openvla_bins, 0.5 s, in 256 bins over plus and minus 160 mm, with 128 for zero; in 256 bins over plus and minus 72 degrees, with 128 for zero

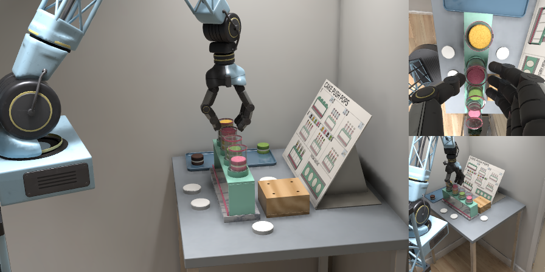R 71 -42 1763, 8 94 33, 99 -11 7, 44, tips 0 -35 176, 30 31 178, 0 33 179, -30 31 178. Base. Camera 761, -4 -94 -33

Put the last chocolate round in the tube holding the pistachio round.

128 122 126 128 128 128 89 128 125 127 128 133 128 128 130 127 128 132 128 128 128 128
